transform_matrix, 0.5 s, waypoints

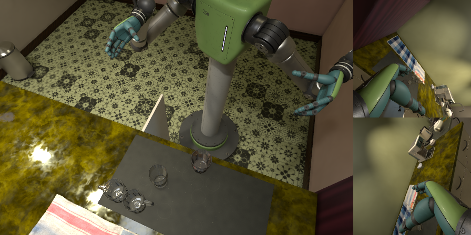R 509 -96 373, 57 82 0, 78 -54 -30, 96, tips 15 -12 123, 21 106 124, 4 106 125, -13 107 122, -28 104 102. L 257 445 363, 70 -71 -5, -66 -68 32, 96, tips 15 12 123, 21 -106 124, 4 -106 125, -13 -107 122, -28 -104 102. Camera 780 501 877, -34 -41 -85, -73 69 -4
right matrix: 0.249 0.784 0.569 0.509 -0.175 -0.542 0.822 -0.096 0.952 -0.305 0.003 0.373; gripper: 0.096; thumb: 0.015 -0.012 0.123; index: 0.021 0.106 0.124; middle: 0.004 0.106 0.125; ring: -0.013 0.107 0.122; little: -0.028 0.104 0.102
left matrix: 0.259 -0.664 0.702 0.257 0.193 -0.676 -0.711 0.445 0.946 0.319 -0.047 0.363; gripper: 0.096; thumb: 0.015 0.012 0.123; index: 0.021 -0.106 0.124; middle: 0.004 -0.106 0.125; ring: -0.013 -0.107 0.122; little: -0.028 -0.104 0.102

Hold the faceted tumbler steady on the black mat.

right matrix: 0.246 0.867 0.434 0.592 0.177 -0.481 0.859 0.054 0.953 -0.134 -0.272 0.303
left matrix: 0.331 -0.743 0.582 0.383 -0.169 -0.653 -0.738 0.437 0.928 0.146 -0.342 0.271
